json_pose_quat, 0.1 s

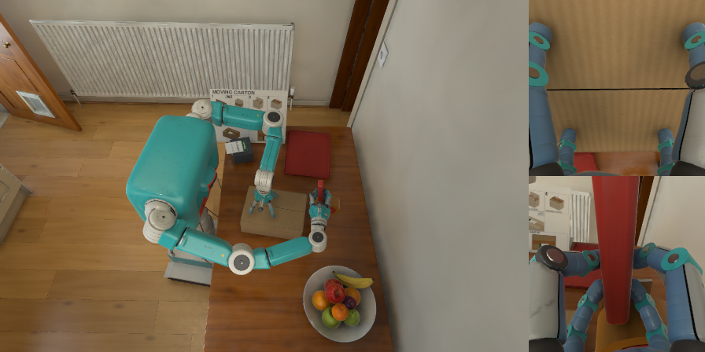R 608 10 1044, -1 100 -1, 80 0 -60, 28, tips 0 -21 120, 20 0 120, 0 20 121, -22 0 121. L 372 10 874, 0 0 -100, -71 -70 0, 126, tips 0 73 123, 73 0 123, 0 -73 123, -73 0 123. Base. Camera 476 -666 2129, -9 55 -83, 99 17 1
{"right": {"position": [0.608, 0.010, 1.044], "rotation": [0.630, -0.633, -0.323, -0.312], "gripper": 0.028, "thumb": [0.000, -0.021, 0.120], "index": [0.020, 0.000, 0.120], "middle": [0.000, 0.020, 0.121], "ring": [-0.022, 0.000, 0.121]}, "left": {"position": [0.372, 0.010, 0.874], "rotation": [0.000, 0.922, -0.386, 0.000], "gripper": 0.126, "thumb": [0.000, 0.073, 0.123], "index": [0.073, 0.000, 0.123], "middle": [0.000, -0.073, 0.123], "ring": [-0.073, 0.000, 0.123]}, "base": [0.000, 0.000, 0.000]}

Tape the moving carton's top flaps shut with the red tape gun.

{"right": {"position": [0.606, 0.014, 1.029], "rotation": [0.631, -0.633, -0.322, -0.312], "gripper": 0.013, "thumb": [0.000, 0.000, 0.108], "index": [-0.015, 0.003, 0.094], "middle": [-0.001, -0.018, 0.086], "ring": [0.015, 0.003, 0.091]}, "left": {"position": [0.371, 0.012, 0.864], "rotation": [0.003, 0.923, -0.385, -0.006], "gripper": 0.117, "thumb": [0.000, 0.070, 0.124], "index": [0.069, 0.000, 0.124], "middle": [0.000, -0.061, 0.127], "ring": [-0.065, 0.000, 0.127]}}
